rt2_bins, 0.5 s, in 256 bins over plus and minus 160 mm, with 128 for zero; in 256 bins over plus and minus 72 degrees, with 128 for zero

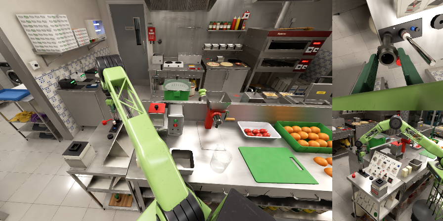R 1015 -223 160, 0 0 -100, -64 77 0, 44. Camera 0 131 871, 55 -58 -60, -73 -69 0

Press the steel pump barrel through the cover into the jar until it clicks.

0 128 128 128 128 128 128 201
